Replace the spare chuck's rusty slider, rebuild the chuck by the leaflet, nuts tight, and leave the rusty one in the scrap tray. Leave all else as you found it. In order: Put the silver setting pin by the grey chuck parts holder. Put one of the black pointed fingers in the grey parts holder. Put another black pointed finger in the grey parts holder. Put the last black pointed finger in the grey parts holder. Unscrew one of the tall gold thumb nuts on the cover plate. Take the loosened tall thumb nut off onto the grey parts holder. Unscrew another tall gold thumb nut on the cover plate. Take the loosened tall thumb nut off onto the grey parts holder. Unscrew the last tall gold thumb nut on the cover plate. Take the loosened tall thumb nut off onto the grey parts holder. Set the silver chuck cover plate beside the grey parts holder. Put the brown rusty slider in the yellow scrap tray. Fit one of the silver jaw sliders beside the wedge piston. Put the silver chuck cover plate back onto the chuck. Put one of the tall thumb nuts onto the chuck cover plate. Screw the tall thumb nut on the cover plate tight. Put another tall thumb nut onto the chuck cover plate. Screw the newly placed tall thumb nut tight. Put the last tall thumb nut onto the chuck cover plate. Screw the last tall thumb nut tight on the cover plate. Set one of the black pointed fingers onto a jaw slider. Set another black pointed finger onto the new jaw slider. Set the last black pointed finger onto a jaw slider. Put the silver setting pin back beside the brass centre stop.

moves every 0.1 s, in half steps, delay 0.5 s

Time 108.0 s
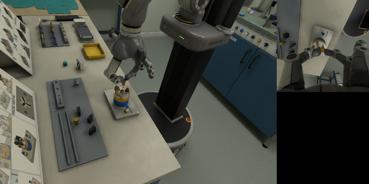C541 R503598376500600500578500562007t500483658i530610669m500514660r470608669e522473454

R471536408498548502500i500492505r500495503
R471544410498548502500i500493504r500496502
R473550412498546502500i500496502
R474552416498544502500i500497501r500498501
R477552430498536502500i500497501
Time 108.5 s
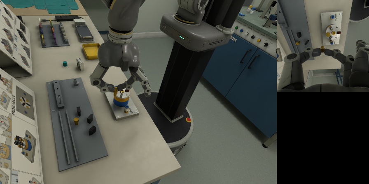C541 R496596354501600501596499527007t500483658i530609669m500514660r470600673e520481441

R482548447498526502500i500496502
R490538471498514502500i500495502
R495526490
R498512500
R498502502498500500500i500498501
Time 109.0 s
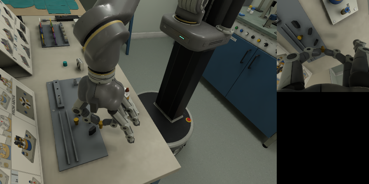C541 R488609330501600501599499483007t500483658i530602673m500514660r470595676e519503419

hold
R500500500
hold
hold
R500506500
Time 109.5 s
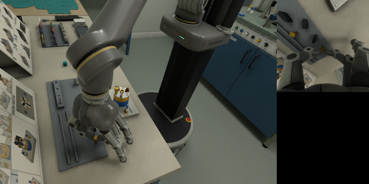C541 R486616325500600501597500474007t500483658i530596676m500514660r470594676e520515411

R500512500
R500510500
hold
hold
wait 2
R500500500t500503499m500497499
